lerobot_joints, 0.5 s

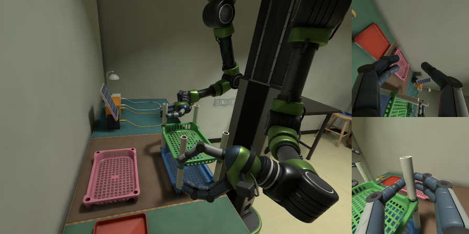R joints 4 -35 115 95 -64 -8, 415 -87 214, 94 34 -3, 34 -94 -5, 14, tips 0 -17 144, 12 14 146, -12 15 146. L joints 38 3 94 108 -86 81, 564 307 261, 73 -59 -35, 9 -42 90, 45, tips 0 31 145, 12 -31 146, -12 -31 146. Torso joints 704. Base. Camera 752 547 538, -48 -77 -42, -87 50 7
{"right_j1.pos": 3.7, "right_j2.pos": -34.6, "right_j3.pos": 114.6, "right_j4.pos": 95.4, "right_j5.pos": -64.2, "right_j6.pos": -8.2, "right_grip.pos": 11, "right_thumb_x.pos": 0.0, "right_thumb_y.pos": -16.6, "right_thumb_z.pos": 144.2, "right_index_x.pos": 11.5, "right_index_y.pos": 13.9, "right_index_z.pos": 145.9, "right_middle_x.pos": -11.5, "right_middle_y.pos": 15.2, "right_middle_z.pos": 146.2, "left_j1.pos": 38.2, "left_j2.pos": 2.7, "left_j3.pos": 94.2, "left_j4.pos": 107.9, "left_j5.pos": -85.8, "left_j6.pos": 80.7, "left_grip.pos": 36, "left_thumb_x.pos": 0.0, "left_thumb_y.pos": 31.5, "left_thumb_z.pos": 145.3, "left_index_x.pos": 11.5, "left_index_y.pos": -30.7, "left_index_z.pos": 146.4, "left_middle_x.pos": -11.5, "left_middle_y.pos": -30.5, "left_middle_z.pos": 146.3, "t1.pos": 704.4, "forward.pos": 0.0, "left.pos": 0.0, "turn_left.pos": 0.0}

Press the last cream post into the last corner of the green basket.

{"right_j1.pos": 3.7, "right_j2.pos": -33.6, "right_j3.pos": 110.4, "right_j4.pos": 96.9, "right_j5.pos": -64.4, "right_j6.pos": -11.7, "right_grip.pos": 0, "right_thumb_x.pos": 0.0, "right_thumb_y.pos": 5.5, "right_thumb_z.pos": 134.1, "right_index_x.pos": 11.5, "right_index_y.pos": -7.0, "right_index_z.pos": 135.9, "right_middle_x.pos": -11.5, "right_middle_y.pos": -5.1, "right_middle_z.pos": 137.7, "left_j1.pos": 38.2, "left_j2.pos": 2.7, "left_j3.pos": 94.2, "left_j4.pos": 107.9, "left_j5.pos": -85.8, "left_j6.pos": 80.7, "left_grip.pos": 36, "left_thumb_x.pos": 0.0, "left_thumb_y.pos": 31.7, "left_thumb_z.pos": 145.3, "left_index_x.pos": 11.5, "left_index_y.pos": -30.5, "left_index_z.pos": 146.3, "left_middle_x.pos": -11.5, "left_middle_y.pos": -30.3, "left_middle_z.pos": 146.2, "t1.pos": 704.4, "forward.pos": 0.1, "left.pos": 0.0, "turn_left.pos": 0.0}
